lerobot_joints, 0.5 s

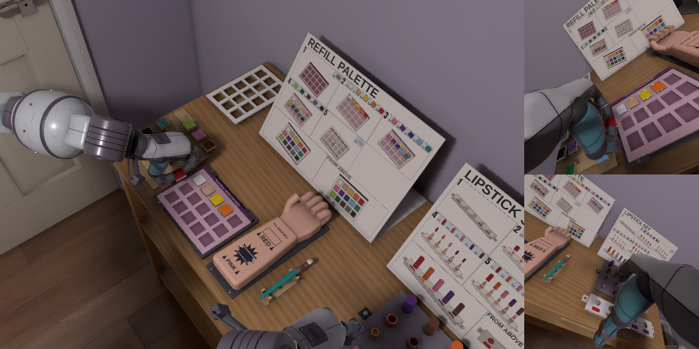R joints 90 63 -27 132 -115 101 -130, 626 -298 182, 0 0 -100, 100 0 0, 119, tips 21 -14 152, 30 130 154, 6 130 155. L joints 88 63 -48 134 44 -89 62, 658 258 40, 6 3 -100, -99 -8 -6, 11, tips 24 -35 133, 26 -78 135, 9 -55 81. Torso joints 268. Camera 402 -493 1083, 33 49 -81, 83 -55 0
{"right_j1.pos": 90.3, "right_j2.pos": 63.0, "right_j3.pos": -27.0, "right_j4.pos": 131.9, "right_j5.pos": -115.0, "right_j6.pos": 101.1, "right_j7.pos": -130.4, "right_grip.pos": 100, "right_thumb_x.pos": 21.3, "right_thumb_y.pos": -13.5, "right_thumb_z.pos": 151.9, "right_index_x.pos": 30.0, "right_index_y.pos": 129.5, "right_index_z.pos": 153.6, "right_middle_x.pos": 5.7, "right_middle_y.pos": 130.2, "right_middle_z.pos": 154.5, "left_j1.pos": 87.7, "left_j2.pos": 63.2, "left_j3.pos": -48.4, "left_j4.pos": 133.6, "left_j5.pos": 43.9, "left_j6.pos": -89.0, "left_j7.pos": 62.3, "left_grip.pos": 9, "left_thumb_x.pos": 24.1, "left_thumb_y.pos": -35.5, "left_thumb_z.pos": 133.4, "left_index_x.pos": 26.2, "left_index_y.pos": -78.0, "left_index_z.pos": 135.4, "left_middle_x.pos": 8.9, "left_middle_y.pos": -54.8, "left_middle_z.pos": 81.4, "t1.pos": 268.1}

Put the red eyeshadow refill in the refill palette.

{"right_j1.pos": 90.1, "right_j2.pos": 63.1, "right_j3.pos": -26.9, "right_j4.pos": 131.9, "right_j5.pos": -114.9, "right_j6.pos": 100.9, "right_j7.pos": -130.4, "right_grip.pos": 100, "right_thumb_x.pos": 21.2, "right_thumb_y.pos": -13.5, "right_thumb_z.pos": 151.9, "right_index_x.pos": 30.0, "right_index_y.pos": 129.5, "right_index_z.pos": 153.6, "right_middle_x.pos": 5.7, "right_middle_y.pos": 130.2, "right_middle_z.pos": 154.5, "left_j1.pos": 94.1, "left_j2.pos": 44.5, "left_j3.pos": -56.9, "left_j4.pos": 129.1, "left_j5.pos": 32.8, "left_j6.pos": -101.2, "left_j7.pos": 66.3, "left_grip.pos": 0, "left_thumb_x.pos": 24.4, "left_thumb_y.pos": -39.4, "left_thumb_z.pos": 132.0, "left_index_x.pos": 27.1, "left_index_y.pos": -74.9, "left_index_z.pos": 134.4, "left_middle_x.pos": 8.9, "left_middle_y.pos": -54.9, "left_middle_z.pos": 81.4, "t1.pos": 268.2}
